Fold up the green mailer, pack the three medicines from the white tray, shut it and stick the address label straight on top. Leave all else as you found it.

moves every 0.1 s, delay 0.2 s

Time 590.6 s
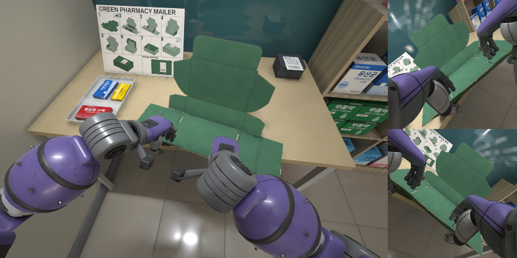C553 R517609306502599510524490597033t515523624i521571625m504571625r487572622e571596247 L479609321505600509451510414033t515478625i521429625m504429625r488428622e404583255 E507553

R504517510 L504517510
R504516509t500503500i500498500m500498500r500496500 L503516508t500496500i500501501m500502501r500503500
R502510506t500506500i500495500m500495500r500494500 L502510505t500493500i500503501m500504501r500505500
R501504502r500494500 L501504502i500505500m500505500r500505500
Rt500505500i500495500m500495500r500494500 Lt500494500i500507500m500506500r500505500
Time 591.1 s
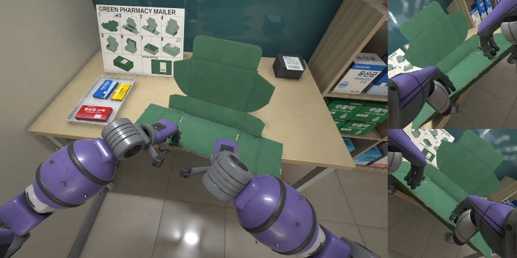C553 R519619312502599510524490597031t515524624i521570625m504570625r487570622e574596244 L481619327505600509451510414031t515476625i521430626m504430626r488430622e409586255 E507553

Rt500504500i500495500m500495500r500494500 Lt500495500i500506500m500506500r500505500
Rt500504500i500495500m500495500r500494499 Lt500495500i500506500m500506500r500505500
Rt500504500i500495500m500495500r500494499 Lt500495500i500507500m500506500r500505500
Rt500504500i500495500m500495500r500494500 Lt500495500i500507500m500506500r500505500
Rt500505500i500495500m500495500 Lt499495500i500502500m500506500r500505500
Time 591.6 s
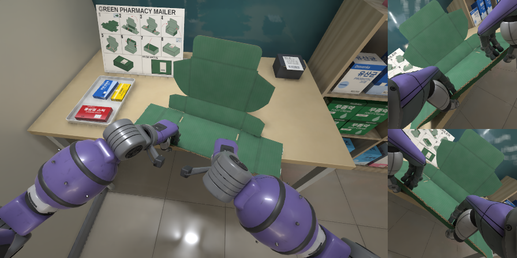C553 R519620312502599510524490597015t515532624i521562625m504562625r487560622e574596244 L482620327505599509451510414012t516467625i521439626m504439626r488438622e409587255 E507553

Rt500505500i500495500m500495500r500495500 Lt499495499i500499499m500506499r500505500
Rt500505500i500495500m500495500r500495500 Lt500498499i500504499m500501499r500506500
Rt500500499i500499500m500495500 Lt501492497i500509498m500503498r500507500
Rt500503499i500497499m500500499r500497500 Lt502485494i499512496m500505497
Rt501510497i500494498m500499499 Lt502480492i499513495m501506497
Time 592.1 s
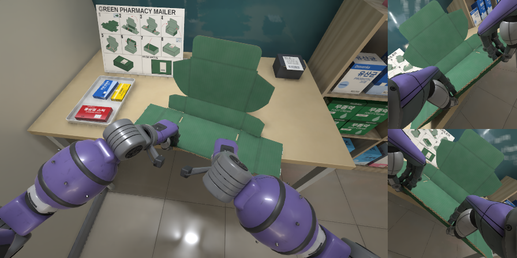C553 R519620312502599510524490597004t515537625i521556626m504555625r487553622e574596244 L482620327505599509451510414004t515462625i521442626m504445626r488445622e409587255 E507553

Rt502518494i499490496m500498498 Lr500503498
Rt502520492i499488495m500495498r501496498 Lt502482493r500504498
Ri499487495 Lm500505498r500503499
hold
hold
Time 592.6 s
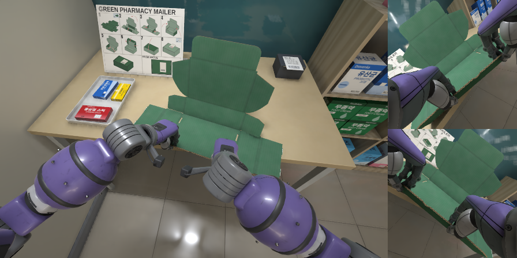C553 R519619312502599510524489597000t515540624i521555626m504553625r488550622e574596244 L482619327505599509451511414000t516460624i521445625m504446625r487450622e409587255 E507553

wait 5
R500501500500499500500
R504501500500496500500 L503501495500496500500
R509501500499493500500e518493499 L506501490500493500500
R512501500499491500500e523491498 L509501486499491500500
R512501500500491500500e523490497 L509501486499491500500t501483493m500503498r501504498
R512501500500491500500 L509501487499491500500
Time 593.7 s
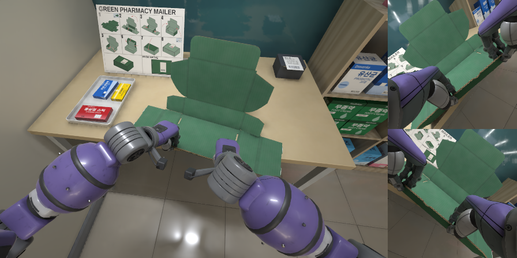C553 R520619312502599511520489597000t516540624i522555626m504553625r488550621e578595244 L482619326505599510454511412000t516460624i521445625m504447625r487450622e411588253 E507553

R512500500500491500500 L509501486500491500500
R512500500499491500500 L510501486500490500500
R511500500499492500500t500514495i499491496m500498499r500498499 L509501488500491500500t501487495i499509496m500502499r501503499
R507500500500495500500t500505499i500497499m500499500r500499500 L506501492t500496499i500503499m500501500r500501500
Rt500499500i500501500m500501500r500501500 L502501497499498500500t500501500i500499500m500499500r500499500
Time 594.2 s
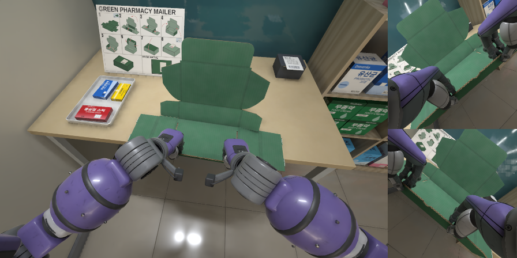C553 R526620312501599511504489599000t516540624i521554625m504553624r488549621e589589242 L487619319504599510468511406000t515460624i521445625m504447624r487451621e419594248 E507553

Rt500499500i500502500r500502500 Lt500501500i500499500m500499500r500499500
Rt500499499i500502500m500502500r500502500 Lt500501500i500498500m500498500r500498500
Rt500499499i500503500m500503500r500503500 Lt500502500i500498500m500497500r500497500
Rt500495500i500506500m500507500r500507500 L500500500t500506500i500494500m500494500r500493500
Rt500492500i500508500m500509500r500513500 Lt500508500i500492500m500492500r500486500
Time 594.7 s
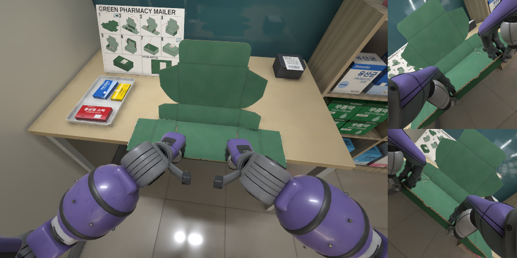C553 R529619312500599511498489599003t516537624i522556625m504554625r487551621e592587241 L488620316503599510475510404003t516462624i521443625m504445625r487449622e421596246 E507553

Rm500507501 Li500494500m500493501r500489500
Rm500504501r500507500
Lr500498500
Ri499500500m500501500
hold
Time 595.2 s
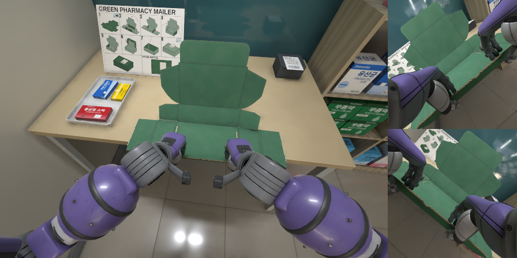C553 R529619312500599511498489599019t515529624i522564625m504563625r487564621e592587241 L488620316503599510475510404019t515470624i521436625m504436625r487436622e421596246 E507553

Rt499500501
R500498499t499497501i500503500m500504500r500504500 L500498499t499503500i500497500m500497500r500497500
R499486492t500491500i500509500m500509500r500509500 L499486492t499509500i500492500m500491500r500492500
R500473488499498500500t500498500i500502500m500502500r500502500 L497473488500501500500t500503500i500498500m500497500r500498500
R509468505498492500500t500495500i500505500m500504500r500504500 L492468507498508501500t500505500i500495500m500495500r500495500
R520469528496485499500t500492500i500508500m500508500r500508500 L488470532496515502500t500509500i500491500m500492500r500491500
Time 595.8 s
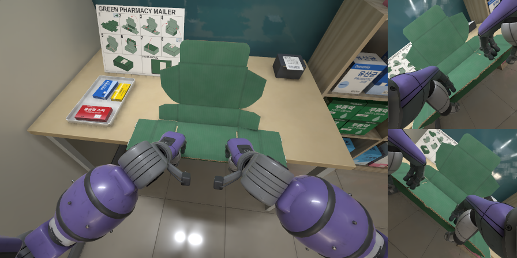C553 R528616309500599510498490599032t515523624i521570626m504571625r487571622e592587241 L488616314503599510475510404031t515476624i521430625m504430625r487430622e421596246 E507553

R526470543495481499500t500486500i500515500m500515500r500513500 L485470549495519503500t500514500i500485500m500486500r500487500
R525471542495482499500t500483500i500517500m500517500r500515500 L486471547496518502500t500517500i500484500m500483500r500486500
R516479527497488500500t500485500i500515500m500515500r500515500 L491479530498512500500t500515500i500486500m500485500r500485500
L497492509i500491500
hold
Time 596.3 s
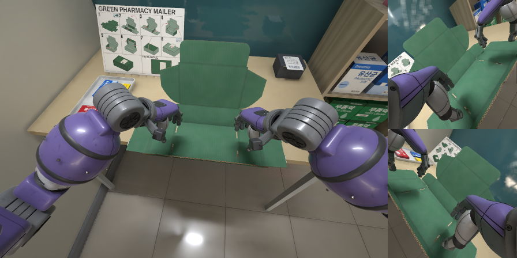C553 R538600324500600504472497596065t515507625i521587626m504587625r487586622e601575251 L482600331501600503450504413064t515492624i521413626m504413626r487414622e416587265 E507553

R500500499t500498500
B501500500
B509502499
B519504499
B525505498
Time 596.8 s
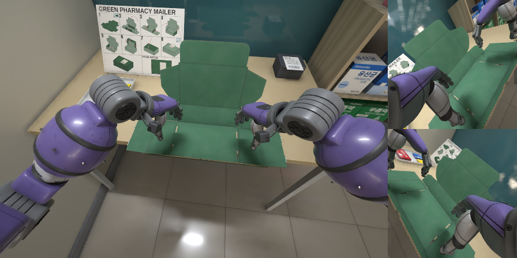C553 R539599325499600503470497595078t515500625i521593626m504593625r487594622e602573253 L482599332502600503449504414078t515500624i521407626m504407626r487406622e415585267 E507553

B519504499
hold
hold
hold
hold
